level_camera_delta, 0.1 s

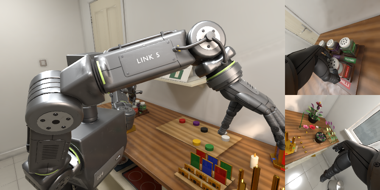R 201 192 331, 0 100 0, 90 0 -44, 81, tips 13 -10 103, 18 89 104, 3 90 105, -11 90 102, -24 88 86. L -96 532 1514, -1 100 0, 0 0 -100, 23, tips 13 -14 91, 13 -63 91, 5 -37 55, -8 -34 50, -18 -34 46. Base. Camera 1491, -1 29 96, 100 5 0

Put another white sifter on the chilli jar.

R500500501 L499501498500500500485t500497499i500503499m500500501r500500500l500500500 B500500500
